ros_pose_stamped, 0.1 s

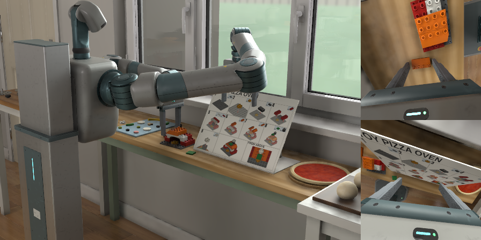R 543 -374 242, 0 0 -100, 13 -99 0, 128. L 562 34 26, 0 0 -100, -100 9 0, 78. Base. Camera -1018 -1534 692, 70 67 -26, 69 -72 0
right_pose: {position: {x: 0.5429, y: -0.3742, z: 0.2419}, orientation: {x: -0.998, y: -0.064, z: 0.000, w: 0.001}}
right_gripper: {position: 0.1280}
left_pose: {position: {x: 0.5619, y: 0.0345, z: 0.0256}, orientation: {x: -0.676, y: 0.737, z: 0.000, w: 0.000}}
left_gripper: {position: 0.0776}
base: {forward: 0.0000, left: 0.0000, turn_left: 0.000}

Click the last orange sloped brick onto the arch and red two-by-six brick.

right_pose: {position: {x: 0.5428, y: -0.3745, z: 0.2417}, orientation: {x: -0.998, y: -0.064, z: 0.000, w: 0.001}}
left_pose: {position: {x: 0.5621, y: 0.0345, z: 0.0196}, orientation: {x: -0.676, y: 0.737, z: -0.001, w: 0.001}}
